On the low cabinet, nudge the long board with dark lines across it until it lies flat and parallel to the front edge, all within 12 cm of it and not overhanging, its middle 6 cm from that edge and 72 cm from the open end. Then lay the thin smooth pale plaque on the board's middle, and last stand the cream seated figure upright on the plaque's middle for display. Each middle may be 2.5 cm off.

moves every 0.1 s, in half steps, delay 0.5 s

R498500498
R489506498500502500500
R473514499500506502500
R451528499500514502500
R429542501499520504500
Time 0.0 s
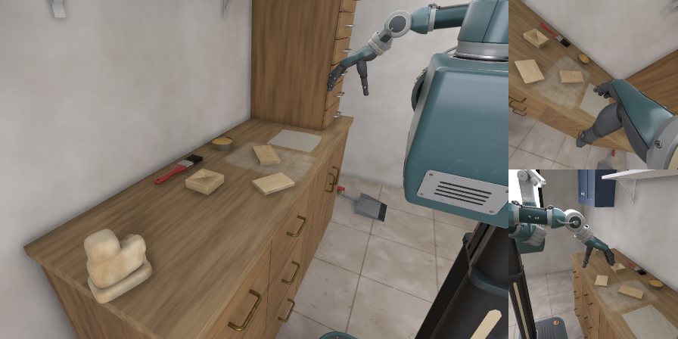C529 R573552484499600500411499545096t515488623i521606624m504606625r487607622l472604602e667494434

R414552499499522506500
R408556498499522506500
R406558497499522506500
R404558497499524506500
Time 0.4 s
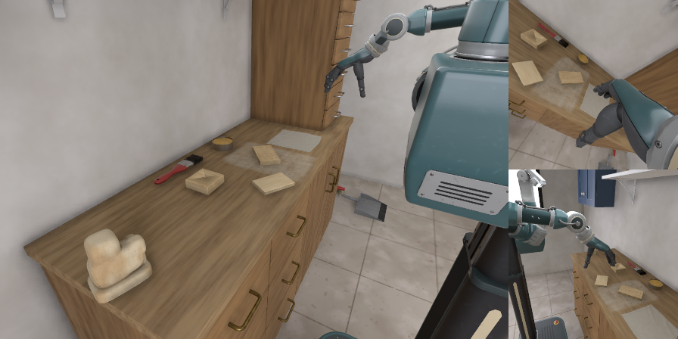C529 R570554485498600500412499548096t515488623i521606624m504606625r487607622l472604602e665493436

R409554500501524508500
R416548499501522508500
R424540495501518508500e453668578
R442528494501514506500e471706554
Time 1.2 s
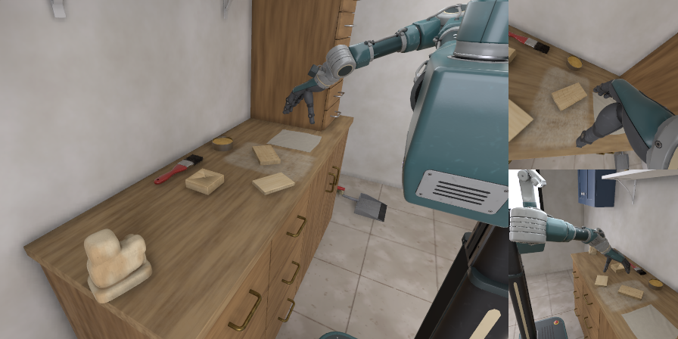C529 R533577485491600500432494573096t515488623i521606624m504606625r487607622l472604602e637504470

R471516495500506502500
R469518497500508502500
R447530499501514504500e435582487
R422546498499520506500
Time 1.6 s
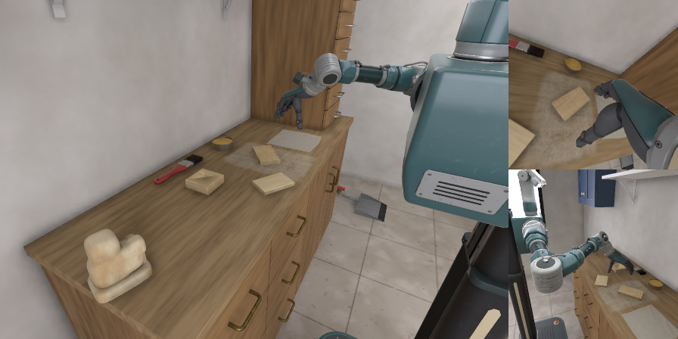C529 R526581486488599500439493579096t515488623i521606624m504606625r487607622l472604602e630543477

R406556497499524506500
R404556497499526508500
R408556498501526508500
R415558503501524508500
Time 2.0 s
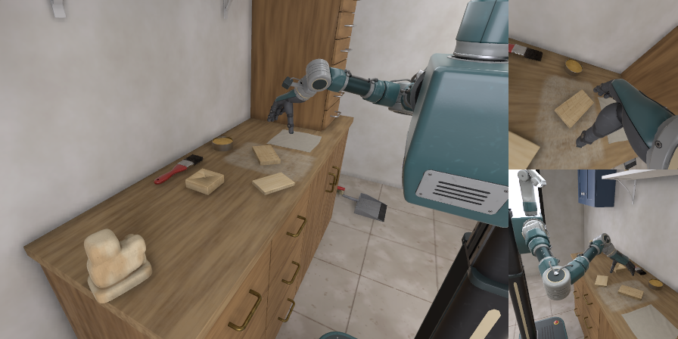C529 R519585486487599500444492582096t515488623i521606624m504606625r487607622l472604602e622557476

R435560514501520506500
R457558522499514504500
R479542520501508504500
R492526514501504504500e498502498
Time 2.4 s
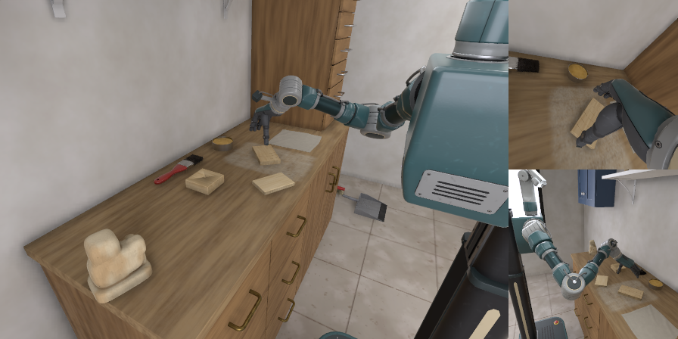C529 R499597486483598501459491591096t515488623i521606624m504606625r487607622l472604602e600576471

R499510504500502502500
R500502502
hold
R502498498
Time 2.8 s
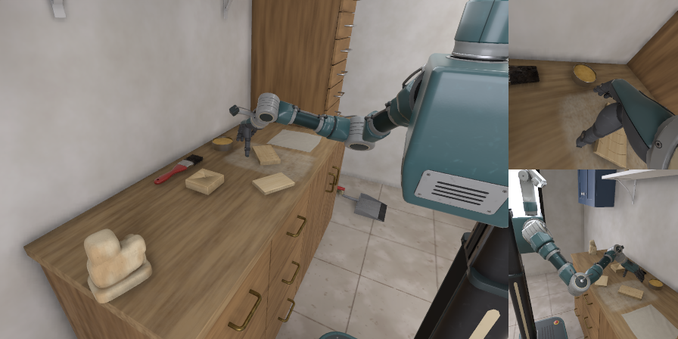C529 R487610489480598503471491595096t515488623i521606624m504606625r487607622l472604602e586583464

Rt514493497m500497500l498505497
Rt516483492i501496501l496504497
Rt513481490i501484504m500498500l496504497
Rt510487492i501484504l497505496
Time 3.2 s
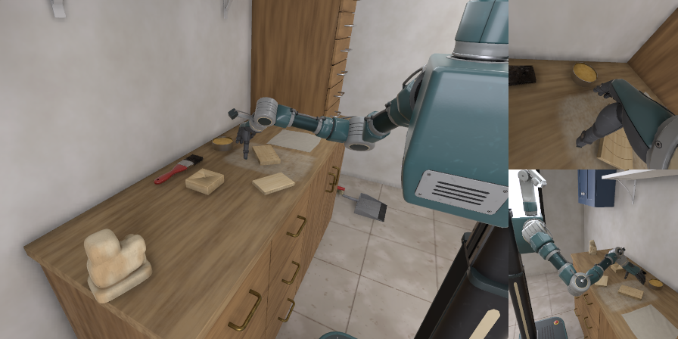C529 R486612491479598504473490596096t515488623i521606624m504606625r487607622l472604602e585584464

Rt513494494i500484502l497508493
Rt516499495i499485501l497508493
Rt516500495i499489500l498506494
Rt512500496i500489499
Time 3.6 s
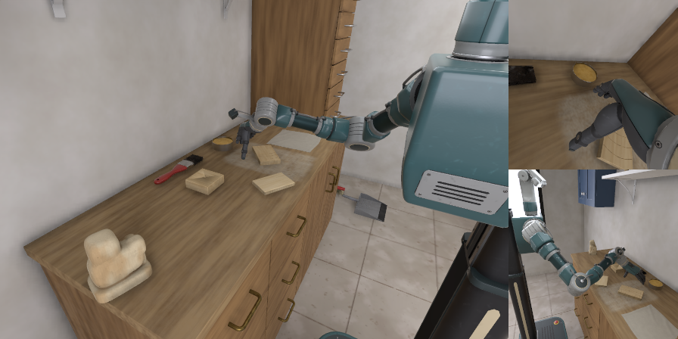C529 R486612491479598504473490596096t529476618i522602625m504604625r487607622l469608600e586584464

Rt508500498
Rt509501497i500493499
Rt511500494i499494498
Rt512499492i499495498
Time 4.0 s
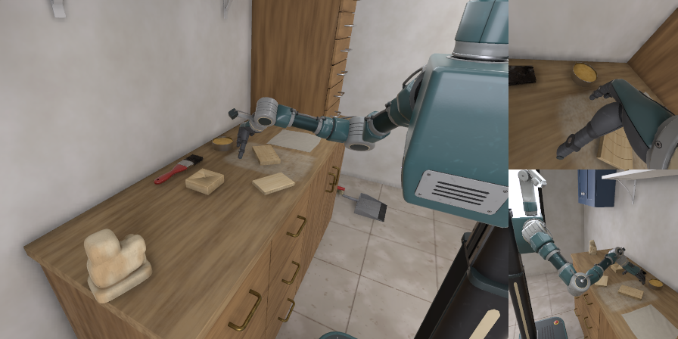C529 R486612491479598504473490596096t546468610i521580629m504604625r487607622l465617592e586584464

Rt510500494i500496498
Rt507501496
Rt508501496i500499500
R501498496
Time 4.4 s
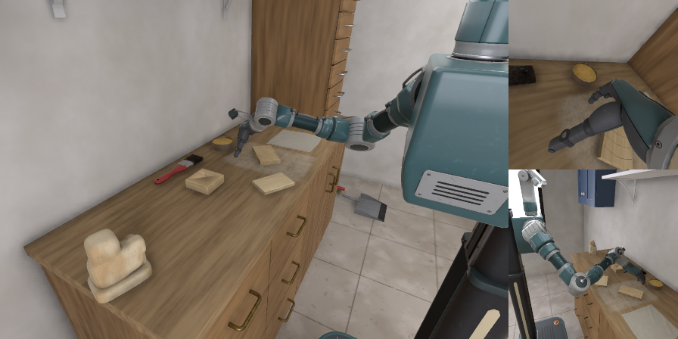C529 R486612491479598504473490596096t560470607i521570627m504604625r487607622l465619590e586584464

hold
R501498496
hold
hold
